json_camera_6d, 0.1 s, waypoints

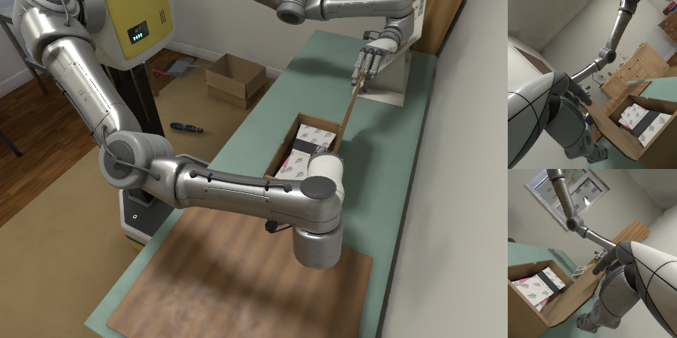R 155 11 684, 30 5 95, 9 -100 3, 51, tips 11 5 134, 16 97 136, 7 47 81, -11 44 72. L 305 -245 881, -28 93 23, 57 -3 82, 51, tips 11 -5 134, 16 -97 135, 7 -47 80, -11 -43 71. Base. Camera 1525, 0 -65 -76
{"right": {"position": [0.155, 0.011, 0.684], "rotation": [-0.950, -0.074, 0.303, 0.086, -0.996, 0.028], "gripper": 0.051, "thumb": [0.011, 0.005, 0.134], "index": [0.016, 0.097, 0.136], "middle": [0.007, 0.047, 0.081], "ring": [-0.011, 0.044, 0.072]}, "left": {"position": [0.305, -0.245, 0.881], "rotation": [-0.772, -0.365, 0.521, 0.570, -0.035, 0.821], "gripper": 0.051, "thumb": [0.011, -0.005, 0.134], "index": [0.016, -0.097, 0.135], "middle": [0.007, -0.047, 0.080], "ring": [-0.011, -0.043, 0.071]}, "base": [0.000, 0.000, 0.000]}

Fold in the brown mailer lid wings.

{"right": {"position": [0.159, 0.011, 0.696], "rotation": [-0.950, -0.080, 0.300, 0.091, -0.996, 0.022], "gripper": 0.051, "thumb": [0.011, 0.005, 0.133], "index": [0.016, 0.098, 0.135], "middle": [0.007, 0.047, 0.080], "ring": [-0.011, 0.043, 0.071]}, "left": {"position": [0.299, -0.226, 0.885], "rotation": [-0.773, -0.363, 0.520, 0.570, -0.036, 0.821], "gripper": 0.050, "thumb": [0.011, -0.005, 0.134], "index": [0.016, -0.096, 0.136], "middle": [0.007, -0.047, 0.080], "ring": [-0.011, -0.043, 0.071]}, "base": [0.001, 0.000, 0.000]}
